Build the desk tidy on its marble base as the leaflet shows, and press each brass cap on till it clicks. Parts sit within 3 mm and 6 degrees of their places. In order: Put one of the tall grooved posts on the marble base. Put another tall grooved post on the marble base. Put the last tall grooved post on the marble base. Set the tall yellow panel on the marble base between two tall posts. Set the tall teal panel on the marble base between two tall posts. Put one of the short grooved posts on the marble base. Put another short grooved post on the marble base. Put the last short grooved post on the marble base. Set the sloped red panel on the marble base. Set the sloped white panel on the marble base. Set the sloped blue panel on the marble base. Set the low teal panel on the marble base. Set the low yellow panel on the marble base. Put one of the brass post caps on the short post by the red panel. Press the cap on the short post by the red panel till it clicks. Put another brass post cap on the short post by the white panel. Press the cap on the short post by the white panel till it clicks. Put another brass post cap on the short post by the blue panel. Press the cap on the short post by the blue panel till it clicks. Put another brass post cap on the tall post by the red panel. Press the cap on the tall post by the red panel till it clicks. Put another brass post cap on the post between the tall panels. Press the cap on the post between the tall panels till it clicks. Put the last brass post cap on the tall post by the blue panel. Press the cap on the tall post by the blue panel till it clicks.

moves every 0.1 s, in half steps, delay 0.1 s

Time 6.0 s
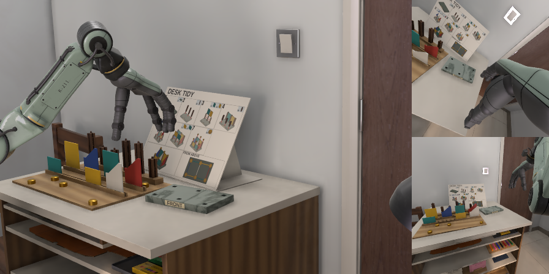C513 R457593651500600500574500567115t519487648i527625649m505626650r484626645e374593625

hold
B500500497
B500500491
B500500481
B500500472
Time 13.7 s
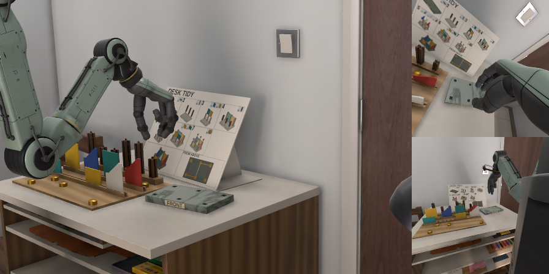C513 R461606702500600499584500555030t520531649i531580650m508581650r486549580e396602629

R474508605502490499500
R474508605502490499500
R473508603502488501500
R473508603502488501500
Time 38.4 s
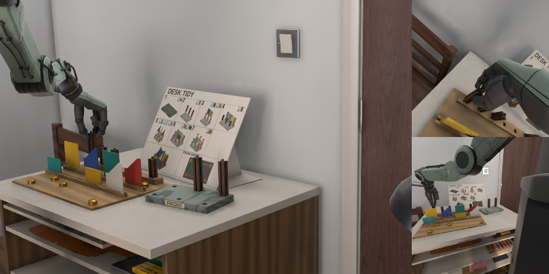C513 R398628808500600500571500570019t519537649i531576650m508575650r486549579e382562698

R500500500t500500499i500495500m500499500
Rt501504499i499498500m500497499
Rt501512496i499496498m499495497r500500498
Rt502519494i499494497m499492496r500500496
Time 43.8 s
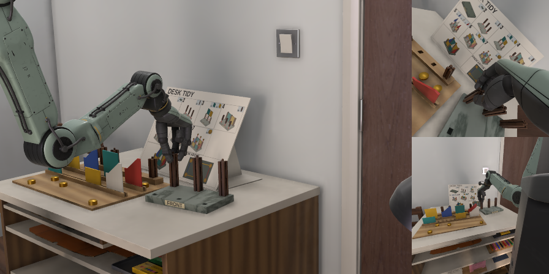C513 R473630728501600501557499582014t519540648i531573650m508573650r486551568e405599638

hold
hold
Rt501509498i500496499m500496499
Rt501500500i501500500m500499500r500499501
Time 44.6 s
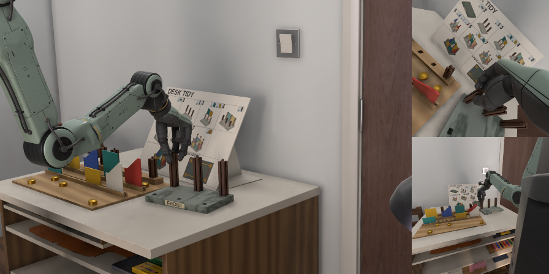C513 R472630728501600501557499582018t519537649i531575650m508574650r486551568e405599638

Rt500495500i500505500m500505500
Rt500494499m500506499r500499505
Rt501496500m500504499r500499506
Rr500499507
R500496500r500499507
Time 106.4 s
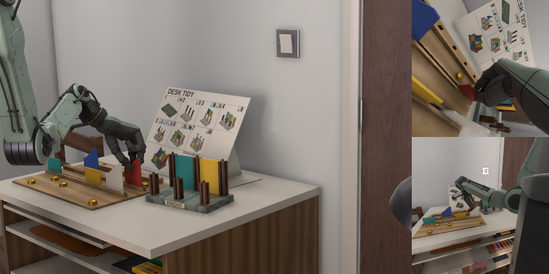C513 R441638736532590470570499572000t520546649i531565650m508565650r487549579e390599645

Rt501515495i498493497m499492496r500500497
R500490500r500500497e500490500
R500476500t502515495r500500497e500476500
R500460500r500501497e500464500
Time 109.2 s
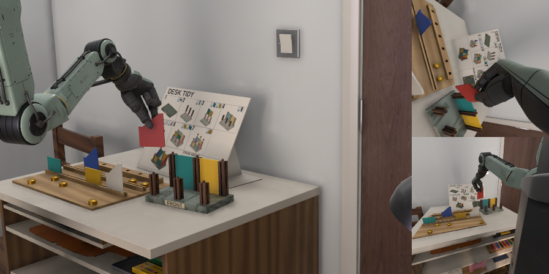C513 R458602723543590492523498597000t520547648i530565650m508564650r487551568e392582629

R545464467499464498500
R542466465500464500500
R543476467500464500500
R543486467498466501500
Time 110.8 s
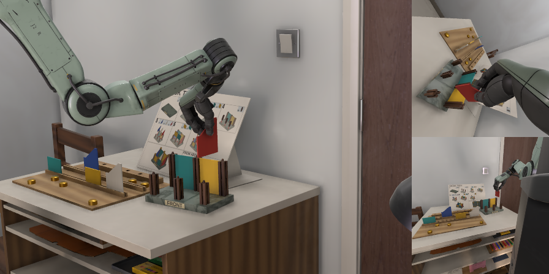C513 R499604694527590535423498564000t520547648i530565650m508564650r487551568e429572631

R516514489499488498500
R509510495498496499500
R501506498498498501500
hold
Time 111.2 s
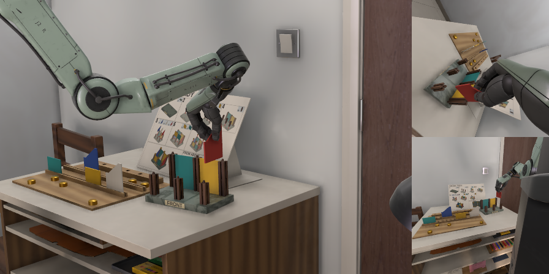C513 R502607692524590537419498558000t520547648i530565650m508564650r487551568e435569631

R500500500
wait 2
R500502500
R499508498498498501500
R499514498
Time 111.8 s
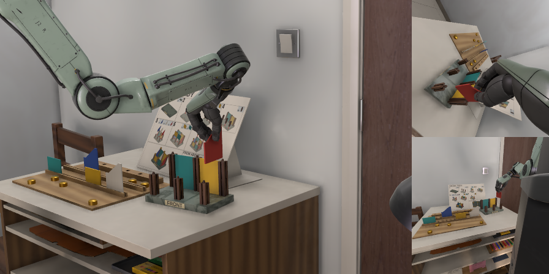C513 R502608692524590537418498557000t520547648i530565650m508564650r487551568e435569631

R499516498500498500500
R498514499
R500510500
R500506500
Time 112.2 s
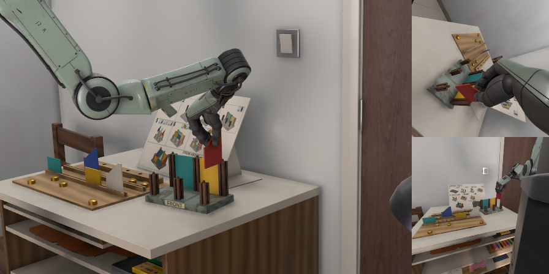C513 R501611691523590537417498556000t520547648i530565650m508564650r487551568e435569631

hold
hold
hold
R500512500
R500524500
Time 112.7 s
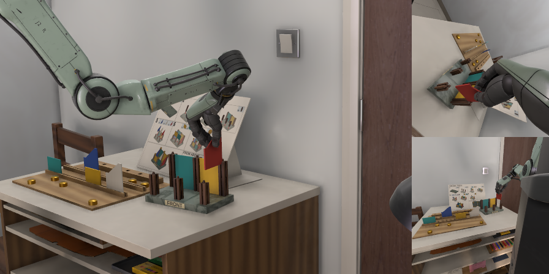C513 R501612692523590537417498556000t520547648i530565650m508564650r487551568e435569631

R500530500
R500532500
R499528498
R499522498
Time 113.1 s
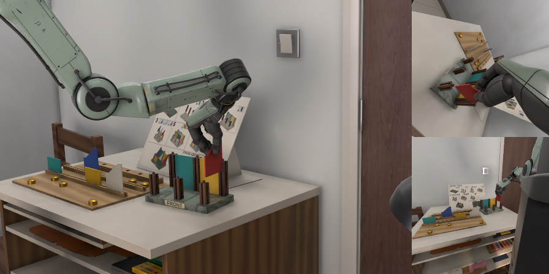C513 R502618692523590537417498556000t520547648i530565650m508564650r487551568e435569631

R500514500
R498510501
hold
hold
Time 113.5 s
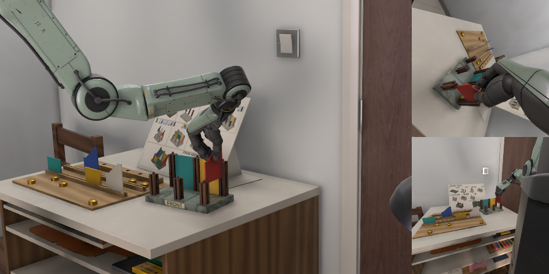C513 R501621691523590537417498556000t520547648i530565650m508564650r487551568e435569631

hold
R500508500
R500518500
R500534500
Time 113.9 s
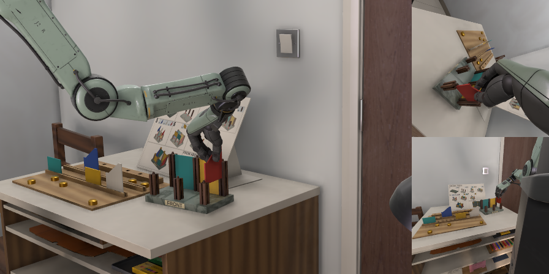C513 R501622692523590537417498556000t520547648i530565650m508564650r487551568e434569631

R500544500
R500548500
R500542500
R499528498
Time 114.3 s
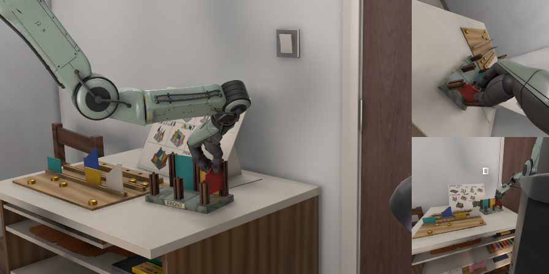C513 R501631692523590537417498556000t520547648i530565650m508564650r487551568e435569631

R502512499t501511497i499494498m500495498r500501500
Rt500504499i500498499m500498499r500501500
Rt500499500i500501500m500501500r500499500
Rr500499500
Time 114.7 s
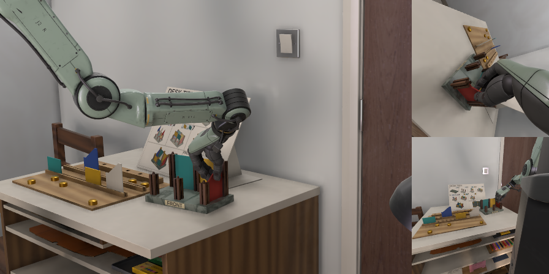C513 R502635691523590537417498556000t519546649i530565650m508565650r487552568e436568631

Rt500499500i500501500m500501500
Ri500501500m500501500
Rt500497500i500503500m500503500
Rt500495500i500505500m500506500r500499503
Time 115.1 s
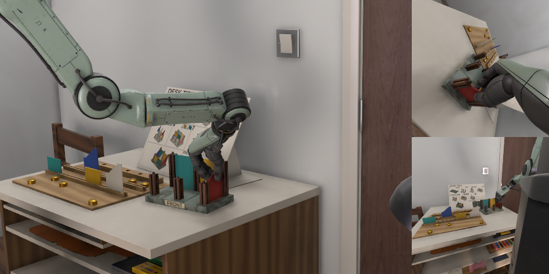C513 R502635692523590537417498556003t519545649i530567650m508566650r487551568e436568631

Rm500505500r500499506
Rt500498500r500499508
Rr500499507
Rr500499506
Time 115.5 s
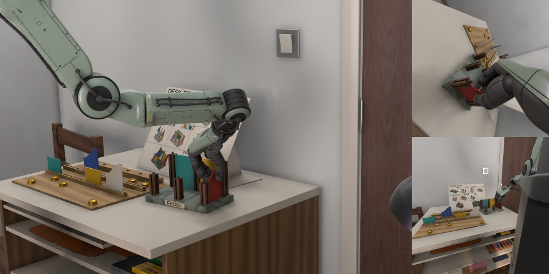C513 R502635692523590537417498556012t519540649i530572650m508572650r487549573e436568631

hold
hold
R499490498t500499500i500501500m500501500
R498476499
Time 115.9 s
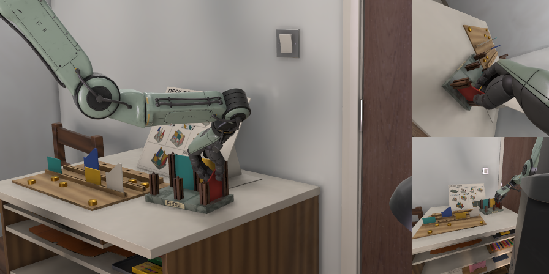C513 R502635692523590537417498556012t519540649i530572650m508572650r487548579e436568631

R498460501
R499446502498502501500
R491438505498508501500
R482440509499514502500
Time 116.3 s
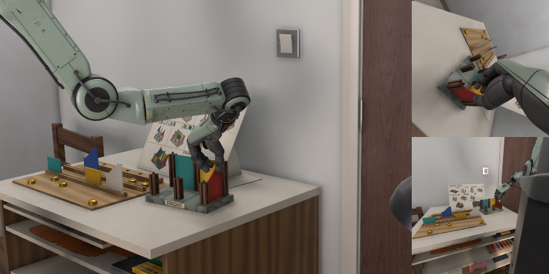C513 R501627692524590536418499557014t519539649i530573650m508573650r487548579e434569631

R469452515499520502500
R458466520499528502500
R448482523501534502500
R445490526501536502500
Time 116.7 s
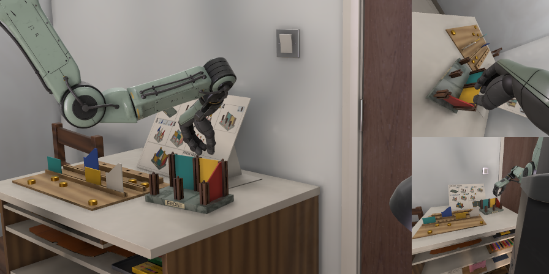C513 R495616694528591531428499569014t519539649i530573650m508573650r487548579e425574630

R445494526499534504500
R447494525499534504500
R447494525501536502500
R443492527501536502500
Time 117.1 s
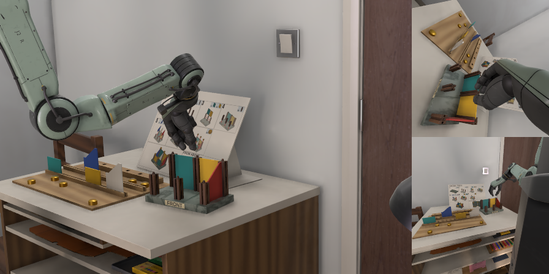C513 R485614699532592523446498584014t519539649i530573650m508573650r487548579e410580627

R441492527499536502500
R443494527499536502500
R447498525499534504500
R449500525501534504500
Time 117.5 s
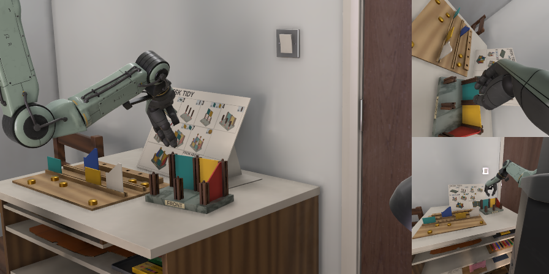C513 R471612705536593510475499597014t519539649i530573650m508573650r487548579e396583623

R449504525501536502500
R447508525501536502500
R445514526503536503500
R445518526503536503500
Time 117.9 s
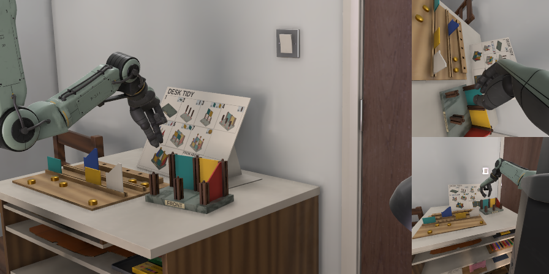C513 R460613710535594500502499600014t519539649i530573650m508573650r487548579e388583619

R447518525503538503500
R449518525503538503500
R449518525501536504500
R450518522501534504500
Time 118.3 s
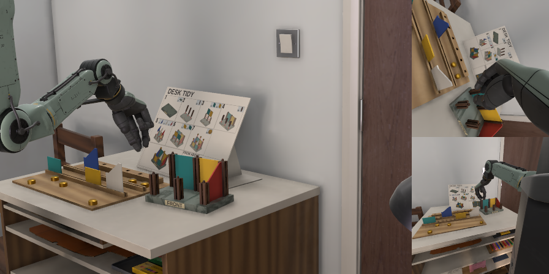C513 R449617714532594493527497596014t519539649i530573650m508573650r487548579e385584616

R451516524503534503500
R449518525501536504500
R453518524501534504500
R458518520501530504500
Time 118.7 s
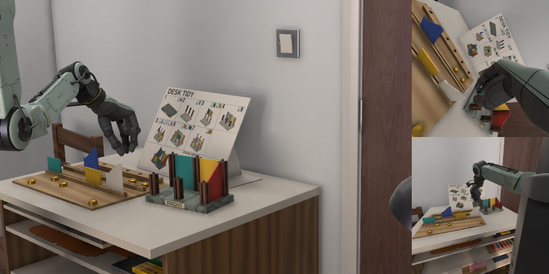C513 R436621720527595485555498584014t519539649i530573650m508573650r487548579e386583620

R467516516501524504500
R478516510501516502500
R489514505501508502500
R496510501
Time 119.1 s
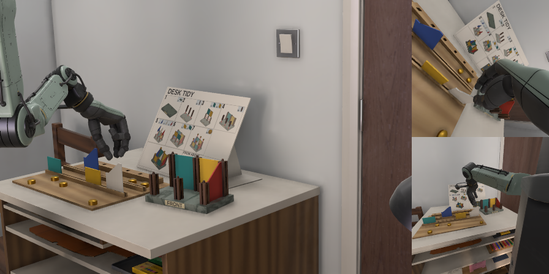C513 R429625723522596481569498572014t519539649i530573650m508573650r487548579e386583625

hold
R500502500
hold
hold
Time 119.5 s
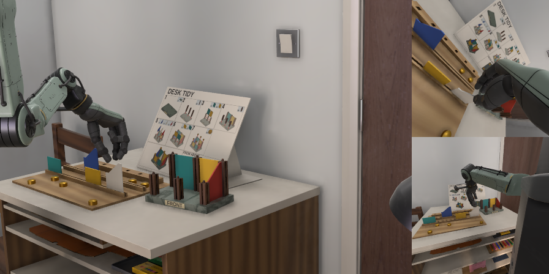C513 R428627724521596481570498571014t519539649i530573650m508573650r487548579e386583625

hold
R500506500
R499512498
R499524498
R500536500
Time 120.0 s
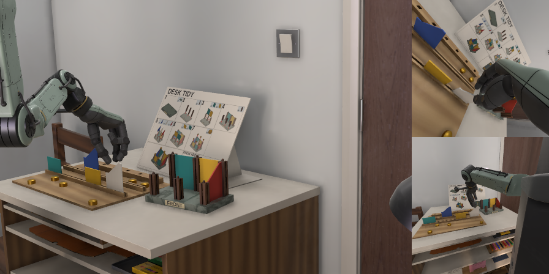C513 R428628724521596482570498571014t519539649i530573650m508573650r487548579e386583625

R500540500
R500536500t500502500i500498500m500498500
R500524500t500506500i500495500m500495500
R500512500m500495500
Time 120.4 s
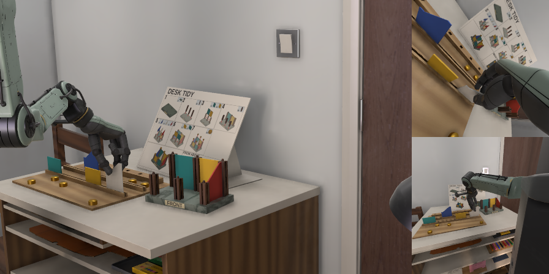C513 R428637724521596481570499571013t519540649i531572650m508572650r487548579e386583625

R499506498t500505500i500495500m500495500
Rt500505500i500495500m500495500
R500500500t500505500i500495500m500495500
Rt500501499i500499499m500499499
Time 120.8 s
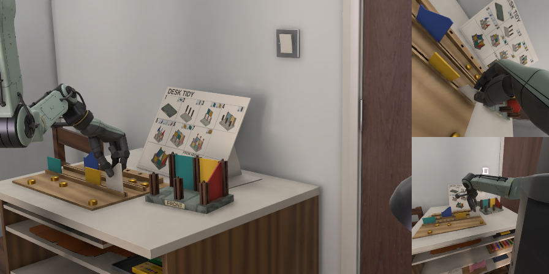C513 R428638723521596481570498571001t519546649i531566650m508566650r487548579e386583624

Rt501507497i499497498m500498498r500500499
Rt501513495i499495498m499495497r500500496
Rt502516495i498493498m499493497
Rr500500496
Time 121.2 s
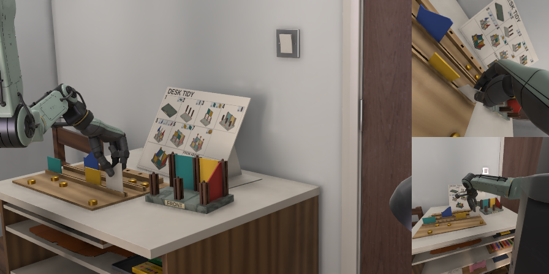C513 R428638724521596481570498571000t519547648i531566650m508566650r487548577e386583624

R500498500r500500497
R500488500r500500497
R500476500i499492497r500500497
R504462499500498500500r500501497
